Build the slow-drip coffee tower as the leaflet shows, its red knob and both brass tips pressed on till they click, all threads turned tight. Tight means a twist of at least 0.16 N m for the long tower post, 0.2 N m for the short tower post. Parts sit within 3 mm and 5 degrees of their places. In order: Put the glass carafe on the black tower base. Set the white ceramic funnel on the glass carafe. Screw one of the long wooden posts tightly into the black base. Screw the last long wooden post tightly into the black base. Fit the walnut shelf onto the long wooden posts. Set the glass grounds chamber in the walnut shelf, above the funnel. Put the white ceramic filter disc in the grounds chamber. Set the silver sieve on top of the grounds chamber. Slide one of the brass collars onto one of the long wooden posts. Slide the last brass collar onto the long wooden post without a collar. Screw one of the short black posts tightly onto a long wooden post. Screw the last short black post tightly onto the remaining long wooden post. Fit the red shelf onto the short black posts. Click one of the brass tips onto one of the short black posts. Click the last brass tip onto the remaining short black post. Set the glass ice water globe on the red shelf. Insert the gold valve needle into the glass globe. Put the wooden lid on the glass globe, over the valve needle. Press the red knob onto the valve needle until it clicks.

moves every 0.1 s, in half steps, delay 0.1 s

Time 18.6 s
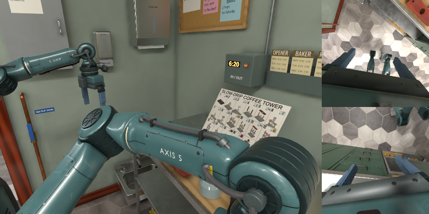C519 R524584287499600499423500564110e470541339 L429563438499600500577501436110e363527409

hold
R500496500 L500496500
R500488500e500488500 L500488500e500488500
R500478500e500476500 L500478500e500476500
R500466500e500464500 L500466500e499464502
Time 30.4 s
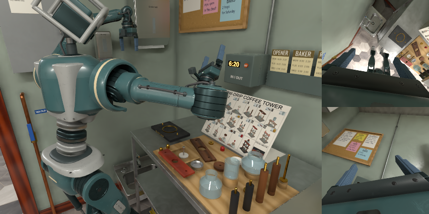C519 R559514474533428561528445421110e529537370 L449515565499600500581501441110e385479532

R527570499414524479500e452436448
R530578481419522487500e448444453
R531580463422520490500e442448452
R527584443423518492500e438458453
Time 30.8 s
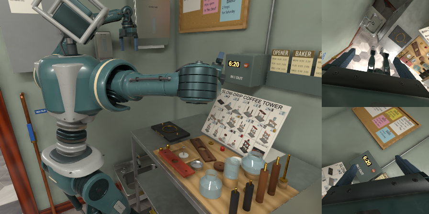C519 R564530472540471587507406466110e519523359 L449515565499600500581501441110e385479532

R524586426426516497500e435462456
R515586411432514500500e432468459
R508584401434512505500e429472463
R497580394440510509500e426480466
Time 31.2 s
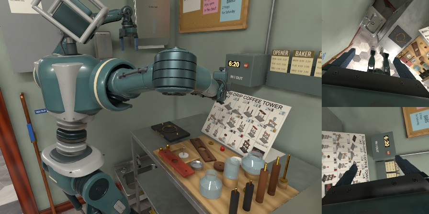C519 R569545458549511587503401512110e506514349 L449515565499600500581501441110e385479532

R486576395446508515500e433486470
R476570403453506523500e442490476
R471564414459506529500e455494484
R465558429466508534500e466500487
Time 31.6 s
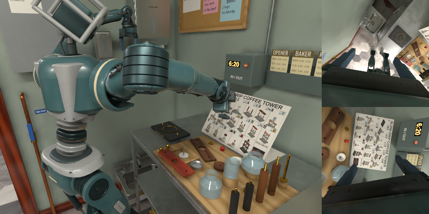C519 R565563433549553569517416552110e492511343 L449515565499600500581501441110e385479532

R465550443473510538500e483502493
R469544454479514542500e497504497
R473538462481518540500e506506500
R474530466480520538500e512506503
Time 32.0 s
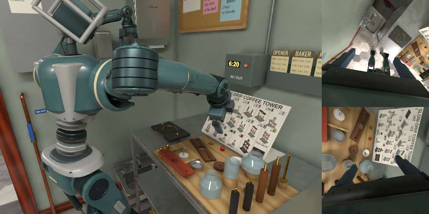C519 R558573421536576554543435563110e487512341 L449515565499600500581501441110e385479532

R476524467480522536500e514506504
R478520467481524534500e515504504
R480514466480524530500e514506502
R481512464481522526500e512506503
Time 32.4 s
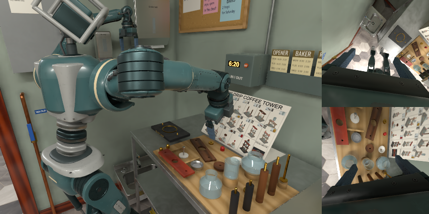C519 R553578414522590537568459561110e489513341 L449515565499600500581501441110e385479532

R482508466482522522500e510506503
R482506468480522520500e512506503
R485502469481522518500e512504503
R487500470483520516500e510504503
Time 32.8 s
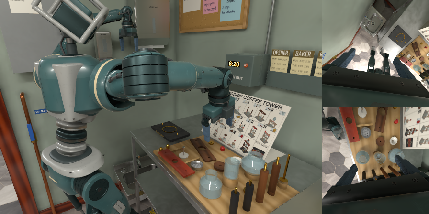C519 R550579408513597522581477554110e492514342 L449515565499600500581501441110e385479532

R488498474484518512500e508504502
R488498476485516510500e508504502
R489498479487514509500e506502502
R493496481490512508500e507502504
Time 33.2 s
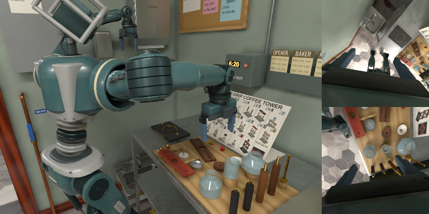C519 R547579401505600508590492543110e493515342 L449515565499600500581501441110e385479532

R494496484490510506500e504502501
R495498486492510506500e504502501
R496498491493508504500e502502499
R498498493
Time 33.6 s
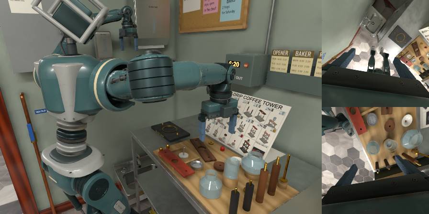C519 R545578398500600502593499536110e494516343 L449515565499600500581501441110e385479532

R499498498498502501500
hold
hold
R500504500500500500492 L500504500
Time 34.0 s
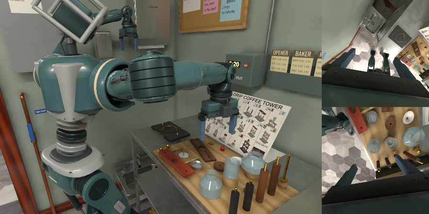C519 R545578398500600500594500534110e495516343 L449515565499600500581501441110e385479532

R498514499 L498520499498500493500
R496530501500504500460 L496544501493500486500
R496558501500508500464 L491568502490502477500e430540546
R493582502501512498463 L491586502487502472500e417560557
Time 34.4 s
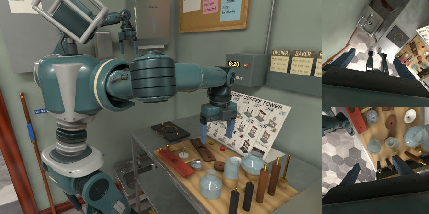C519 R545581398500600500594500533093e495516343 L449519564504600498581496441110e380480534

R493590502501512498500 L492594500485502469500e414564550
R494584500500510500500 L492594500486502467500e418560536
R496564499500506500500 L490592499486502467500
R498540499500504500500 L490592499485502469500
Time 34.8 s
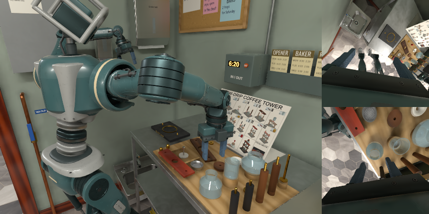C519 R543601398500600500597500525056e499517344 L447541564529595487575469442110e363493544

R499524502 L489594501485502469500
R500514500 L489594501485502469500
R500506500 L489592501486502467500
R500502500 L489588501485502469500
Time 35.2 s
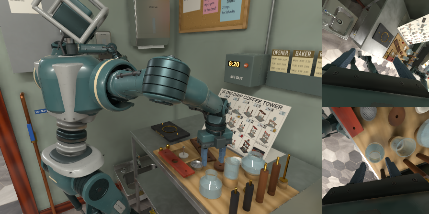C519 R543606398500600500597500524056e501518345 L445561564549584477565447445110e349509549

R497498503 L499500504500500500500
hold
L500502500
hold
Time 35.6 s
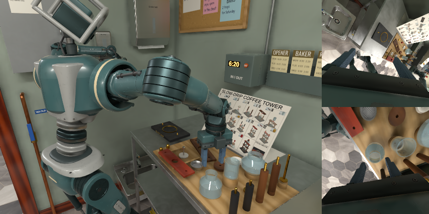C519 R543606398500600500597500524056e501518345 L445561564549584476565447445110e348511549

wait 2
L499498504508506502500
L496496509523514508500e512474495
L491490518542524515500e520452489
L487482527552532522500e524438481
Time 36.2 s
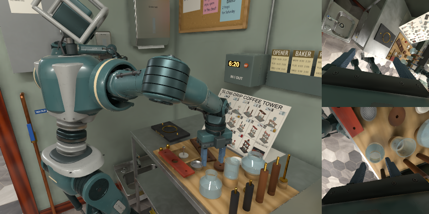C519 R543606398500600500597500524056e501518345 L444561565546587480563453439110e349509549

L483476533552532524500e525438478
L482478530542524520500e516452477
L487486519524512511500e508472486
R500498500 L496494507509504504500e503490495
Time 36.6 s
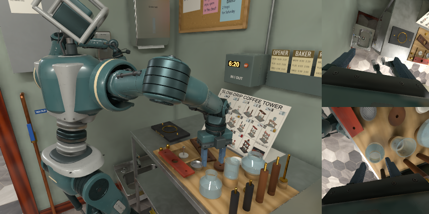C519 R543606398500600500597500524056e501518345 L441557571530595504552487415110e353497545

hold
hold
L500500500
R498508499
R499526498
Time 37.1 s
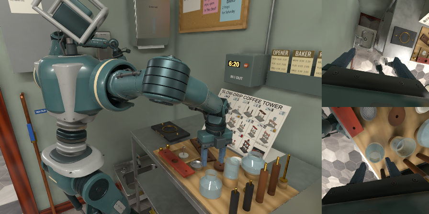C519 R543606398500600500597500524056e501518345 L441556572529596508550492414110e354496544

R499544498
R499552498
R498546499
R498534499
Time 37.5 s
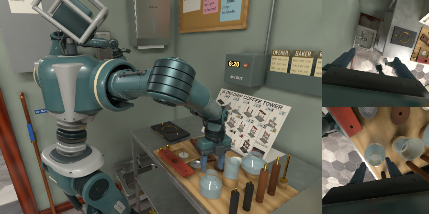C519 R543614397500600500597500524056e504519347 L441556572529596508550492414110e354496544

R500522500
R500514500
hold
hold
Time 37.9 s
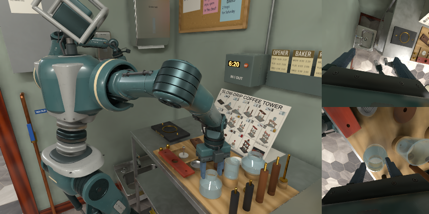C519 R543619397500600500597500524056e507520349 L441556572529596508550492414110e354496544

R500500500500500500476
hold
hold
hold
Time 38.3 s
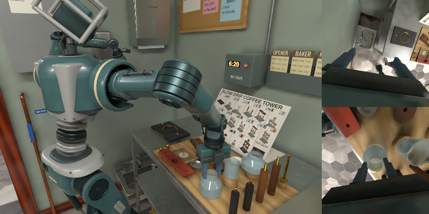C519 R543619397500600500597500524044e507520349 L441556572529596508550492414110e354496544

hold
hold
R500472500
R500440500
R502404507e460486479
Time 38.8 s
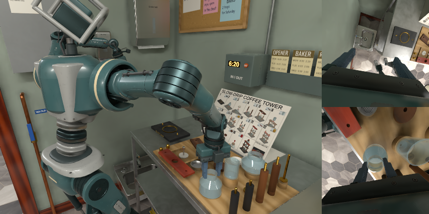C519 R543619397500600500597500524043e506519348 L441556572529596508550492414110e354496544

R501384519e465492483
R505380545e493500496
R507392574
R508416603
